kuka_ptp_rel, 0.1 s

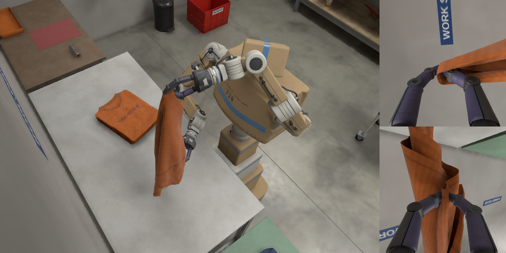R joints 41 17 -93 102 52 -39 -63, 480 11 239, 88 45 -14, -46 89 0, 0, tips 0 -4 147, 0 9 145. L joints 143 4 -75 56 -72 -17 128, 532 42 810, 94 -28 -17, -17 5 -98, 0, tips 0 4 145, 0 -7 148. Torso joints 587. Base. Camera 888 606 1558, -36 -45 -82, -80 60 3

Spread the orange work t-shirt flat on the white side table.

R: PTP_REL {A1 0.24, A2 0.27, A3 0.12, A4 0.18, A5 -0.69, A6 -0.13, A7 0.53}
R: GRIP(0.5)
R: SET_index({index_x 0.0, index_y 0.9, index_z 1.2})
L: PTP_REL {A1 -0.02, A2 -0.04, A3 -0.03, A4 -0.08, A5 0.04, A6 0.01, A7 -0.04}
